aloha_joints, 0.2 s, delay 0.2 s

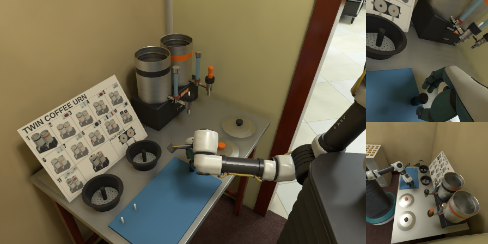R joints 8 3 85 -33 -84 76, 429 -353 65, 0 0 -100, 25 -97 0, 36, tips 15 21 125, 24 72 125, 6 72 126, -10 40 66, -22 39 59. Torso joints 449. Base. Camera 419 346 833, 5 -77 -64, -100 -7 1
[0.143, 0.055, 1.477, -0.576, -1.459, 1.334, 0.38, 0.015, 0.021, 0.125, 0.024, 0.072, 0.125, 0.006, 0.072, 0.126, -0.010, 0.040, 0.066, -0.022, 0.039, 0.059, 0.449, 0.000, 0.000, 0.000]

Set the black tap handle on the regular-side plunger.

[0.138, 0.054, 1.467, -0.578, -1.445, 1.344, 0.38, 0.015, 0.022, 0.125, 0.024, 0.072, 0.125, 0.007, 0.073, 0.126, -0.010, 0.040, 0.066, -0.021, 0.039, 0.059, 0.450, 0.000, 0.000, 0.000]
